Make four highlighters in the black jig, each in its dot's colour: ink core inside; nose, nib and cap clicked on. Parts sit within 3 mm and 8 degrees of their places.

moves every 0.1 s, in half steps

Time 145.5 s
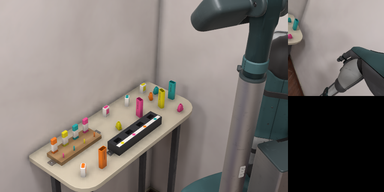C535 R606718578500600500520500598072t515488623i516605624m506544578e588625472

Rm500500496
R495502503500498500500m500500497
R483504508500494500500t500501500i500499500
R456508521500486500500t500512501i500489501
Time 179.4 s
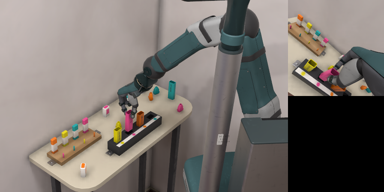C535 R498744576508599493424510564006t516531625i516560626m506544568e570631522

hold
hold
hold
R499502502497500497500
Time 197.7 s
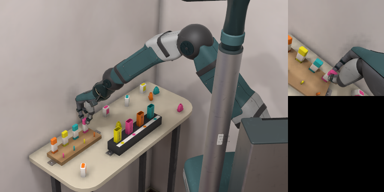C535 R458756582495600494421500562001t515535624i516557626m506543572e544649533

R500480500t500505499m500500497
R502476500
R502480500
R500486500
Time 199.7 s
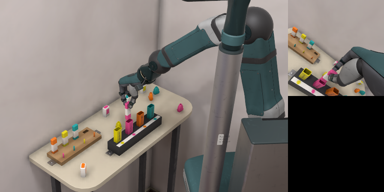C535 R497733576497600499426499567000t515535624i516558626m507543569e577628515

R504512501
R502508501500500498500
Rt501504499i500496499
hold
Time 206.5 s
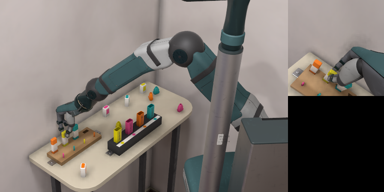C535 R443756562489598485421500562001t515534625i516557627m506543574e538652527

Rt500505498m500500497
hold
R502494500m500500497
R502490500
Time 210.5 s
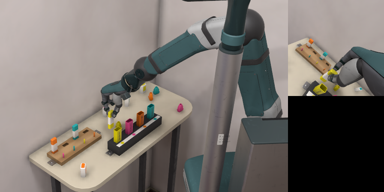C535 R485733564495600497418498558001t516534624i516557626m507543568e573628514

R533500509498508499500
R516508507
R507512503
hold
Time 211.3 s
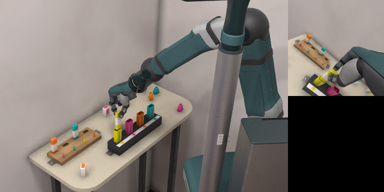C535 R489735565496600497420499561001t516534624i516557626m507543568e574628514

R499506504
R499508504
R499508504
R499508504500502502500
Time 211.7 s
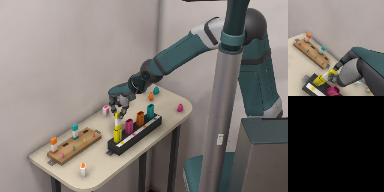C535 R489737566496600497421499561001t516534624i516557626m507543568e573628515

R499510504
R500518500500500500500
R501524496
R499528496
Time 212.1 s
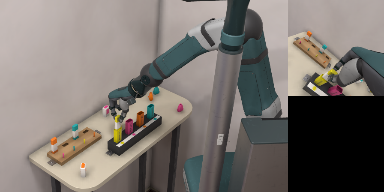C535 R489741565495600497421498561001t516534624i516557626m507543568e571629517

R500532498
R500534500
R500530500
R500524500
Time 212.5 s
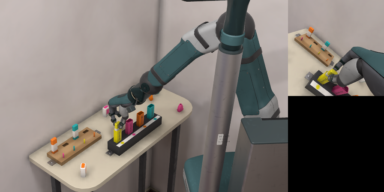C535 R489748565495600497421498561001t516534624i516557626m507543568e567631519

R500514500
R500506500
R502502500
hold
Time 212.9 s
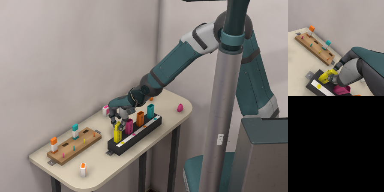C535 R489749565495600497421498561001t516534624i516557626m507543568e566632520

hold
Rt501503499i500497499
Rt500501500i500499500
Rt500499500i500501500
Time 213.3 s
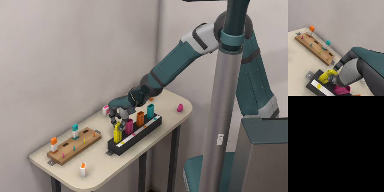C535 R489749565495600497421498561002t516534625i516557626m507543568e566632520

Rt500497500i500503500
Rt500495500i500505500
Rt500494500i499508500m500500502
Rt500497500i499506500m500499503
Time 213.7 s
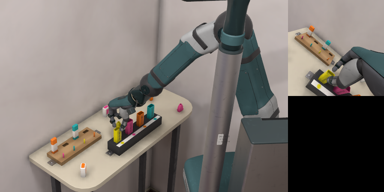C535 R489749565495600497421498561010t515528625i516563626m507543569e566632520

Rm500499503
Rm500500502
Rm500500502
hold
Rm500501502
R500498500t500499500
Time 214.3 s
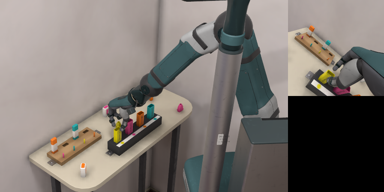C535 R489749565495600497421498561011t515528624i515566626m507543574e566632520

R496488501
R488478501
R458482506498500500500
R423490514496498501500
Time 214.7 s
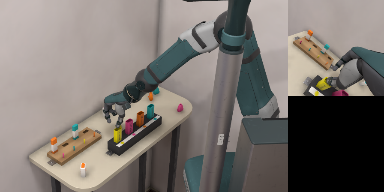C535 R483746566495600495421499561012t515527624i515566626m507544574e565632520

R392500519495500503500
R379502520495500503500
R387502516495500503500
R403502515495502503500
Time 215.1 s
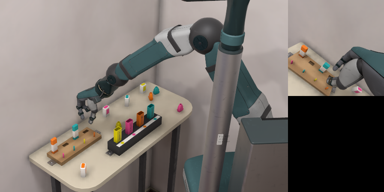C535 R459746571494599491421501561012t515527624i515566626m507544574e551641526

R432508510
R460514505
R482516502
R494516501500500502500
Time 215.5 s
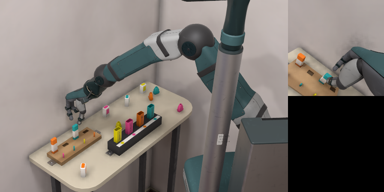C535 R451749572493599490421501561012t515527624i515566626m507544574e544647528

R498510500
hold
hold
hold
R500506500
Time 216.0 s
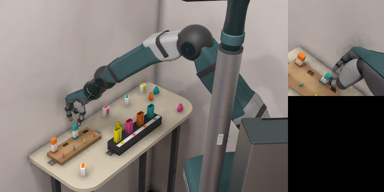C535 R451750572492599490421500561012t515527624i515566626m507544574e543647528

R500514500
R500522500
R500526500t500501500i500498500
R500522500t500505499i500495499m500500499
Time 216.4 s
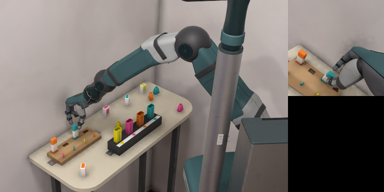C535 R451754572493599490421500561012t515527624i515565626m507544574e542649529

R500516500t500505500i500494500m499500500
R502510500t500505500i501494500
Ri501495500m500500501
Rt500504500i501494500
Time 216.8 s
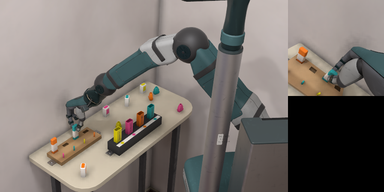C535 R451757572493599490421500561003t516533624i516558626m506544574e541650530

R500498500t499504500i500495500
Rt500501499i500498499
Rt500504499i500496498m500500498
R500494500m500500497
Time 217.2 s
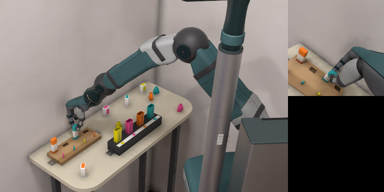C535 R451756572492599490421500561002t515533624i516556626m506544574e541650530

R500490500t501506499i501495499m500500497
R500484500m500500497
R502482500
R505484497i501494498m500500497
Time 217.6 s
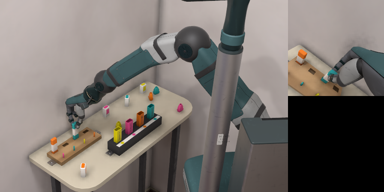C535 R451753572492599490421500561001t515534625i516557626m506544570e542649529

R511490493
R518496488
R521502485
R516506488
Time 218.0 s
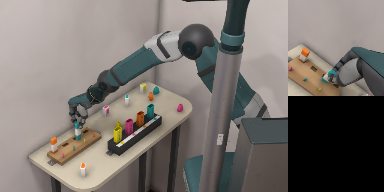C535 R454752570492599490421500561001t515534625i516556626m507544568e544646528

R508508492
R503508495
R500504498501496498500
R500502498511482493500
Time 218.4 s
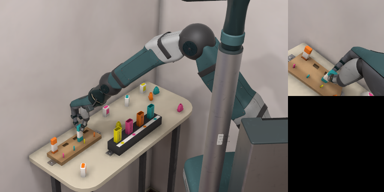C535 R455754569492599490420500561001t515534625i516556626m507544568e544646527

R497502497522466489500
R496504493535444484500
R498506490547430481500
R500506492546438487500
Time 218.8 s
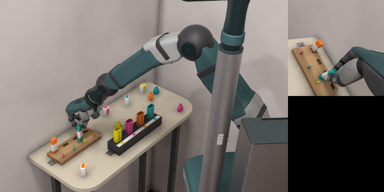C535 R455754568504599515403500526001t516534625i516556626m507544568e543647526

R503504493536454494500
R501502496520474497500
hold
R500496500
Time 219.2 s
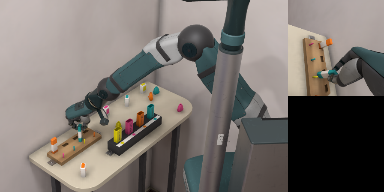C535 R455755568501595532400500504001t516534625i516556626m507544568e543646525

R500490500
R500482500
R500476500
R500478500
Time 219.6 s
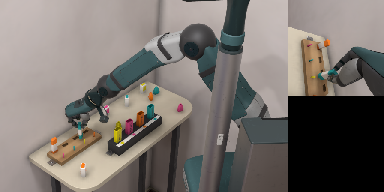C535 R455751568502595532400500504001t516534625i516556626m507544568e545645524

R500484500
hold
hold
hold
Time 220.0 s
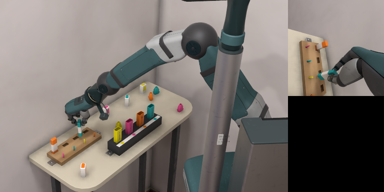C535 R455749568501595532400500504001t516534625i516556626m507544568e546644524

R510496506500502500500
R522492513498506500500
R550482527496512501500
R575474540496518501500
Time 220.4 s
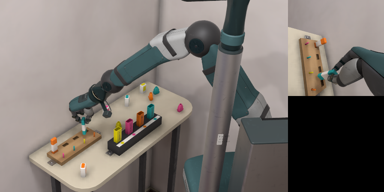C535 R460748571503595530400500509001t516534625i516556626m507544568e549641524

R594466552494524501500
R602462558494528501500
R605462562494528501500
R607464563494530501500
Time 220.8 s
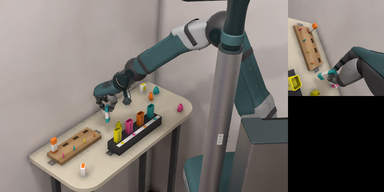C535 R481740581506596526404499528001t516534625i516556626m507544568e563634523

R609464563494532501500
R609462563494532501500
R605464562496530501500
R596468558496528501500
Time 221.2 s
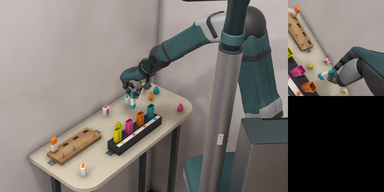C535 R500733591509597521412498547001t516534625i516556626m507544568e575629521

R579480547496524501500
R562494537498520500500
R541514525500512500500
R524528515500506500500
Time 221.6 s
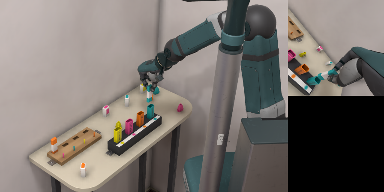C535 R515730599510598517420498561001t516534625i516556626m507544568e580628520

R510528508
R505516505
R502508501
hold
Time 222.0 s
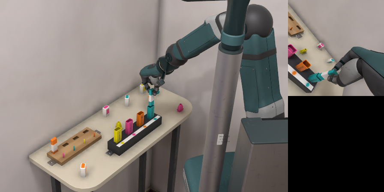C535 R517735601511598517421498562001t516534625i516556626m507544568e578629522

hold
Ri500496499
hold
R500502502
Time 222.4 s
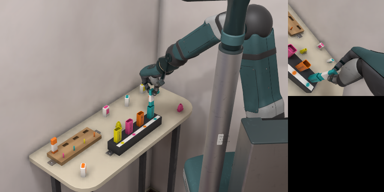C535 R517735601511598517421498562001t516534625i516556626m507544568e578629522

R499506504
R499508506500502500500
R499510506
R499510506
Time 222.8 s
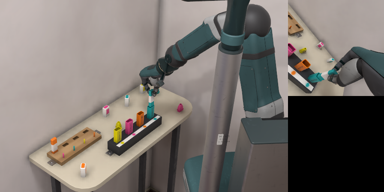C535 R517737602511598516422498562001t516534625i516556626m507544568e577629524

R499510504
R500516500
R501522498
R501528498500500500500
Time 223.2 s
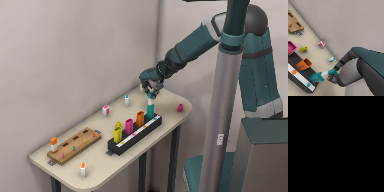C535 R517740602511598516422498562001t516534625i516556626m507544568e576630526

R501530498
R500532500
R500530500
R500524500
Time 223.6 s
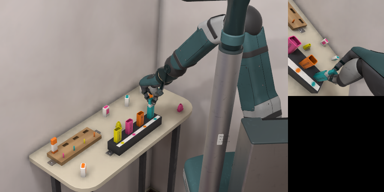C535 R517747602511598516422499562001t516534625i516556626m507544568e573632529

R500514500
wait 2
R500500500
hold
Rt500504499i501496499
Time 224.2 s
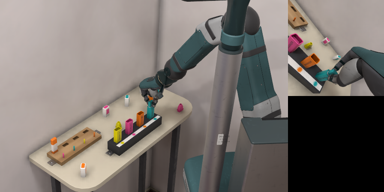C535 R517749602511598516422498562001t516534625i516556626m507544568e572633530

Rt500501500i500499500
Rt500499500i500501500
Rt500497500i499503500
Rt500495500i499505500
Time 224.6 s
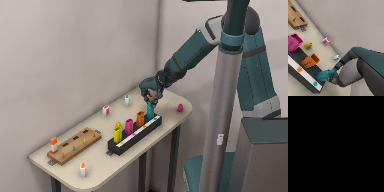C535 R517749602511598516422498562004t515532625i516558626m507544568e572633530

Rt500493499i499509499m500500502
Rt500497499i500507499
Rt500499500m500501503
Ri500501500m500500502
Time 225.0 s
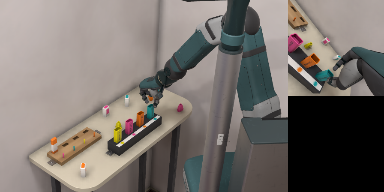C535 R517749602511598516422498562012t515528624i516566625m507544571e572633530

Rm500500502
R500498500m500500502
R498488499
R490478494498500500500m500500502
R466480477497498505500
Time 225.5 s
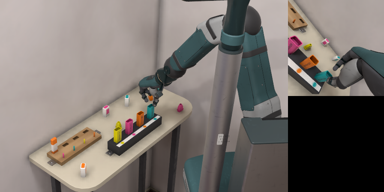C535 R516747601511598516422499562012t515528625i515566625m507544573e573632529

R437488461494496508500
R411496445490496511500
R394500435487496513500
R387502428487496513500
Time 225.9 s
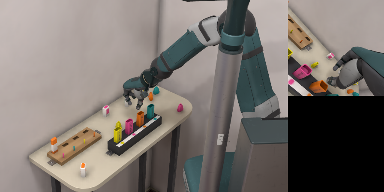C535 R499745591503599510420497560012t515528625i515566625m507544574e568633527

R384502425486496511500
R384502425484498512500
R384502425484500512500
R384502425484500512500
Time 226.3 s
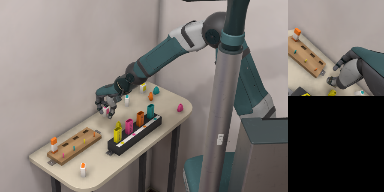C535 R474746576495600499420497559012t515528625i515566625m507544574e558637526

R382502425484500510500
R384502425484500510500
R388502428484502510500
R402500435485504508500
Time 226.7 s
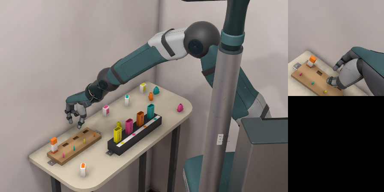C535 R449746561489599488420499560012t515528625i515566625m507544574e546644524

R420502447487502507500
R444508462493502506500
R465514475495502503500
R485518487
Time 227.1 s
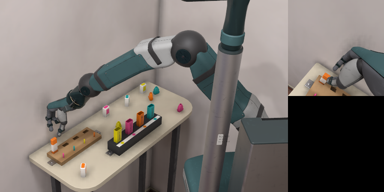C535 R437748553486597481421500561012t515528625i515566625m507544574e538649522

R495516495
R500510498
hold
hold
hold
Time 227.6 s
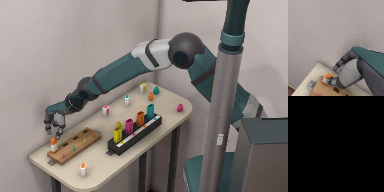C535 R436750552485597481421500562012t515528625i515566625m507544574e537650522

R500506500
R498514500
R498522500
R500526500t500501500i500499500
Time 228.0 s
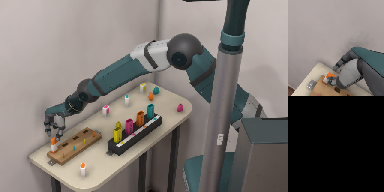C535 R435752552485597481421500562012t515528625i515566625m507544574e536652523

R500524500t500505499i500496499m500500499
R500516500t500505500i500496500m499500500
Rt500505500i500496500
Rt500504500m500500501
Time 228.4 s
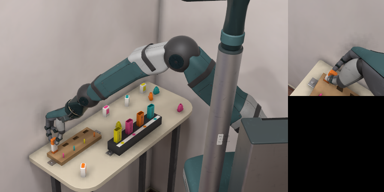C535 R435756552485597481421500561005t515532624i515562625m506544574e535653523

Rt499504500i500496500
Rt499504500i500496500
Rt500504500i501496500
Rt500502499i500498499
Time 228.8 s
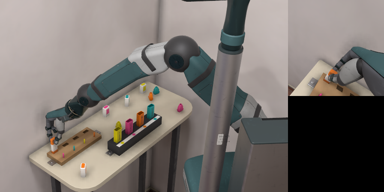C535 R435756552485597481421500562001t515536625i516559626m506544574e535653523

Rt501504498i501497498m500500497
Rt501505499i501495499
R500496500m500500497
R500490500t500505499m500500497
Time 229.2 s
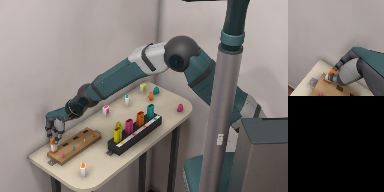C535 R435756552485597481421500562000t515536624i516559625m507544572e535653523

R500484500
R502482500
R507484496
R511490493
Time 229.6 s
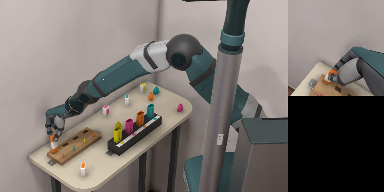C535 R436753552485597481421500562000t515536625i516559626m507544569e536651522

R516496488500498500500
R519502485
R516504488
R510508491
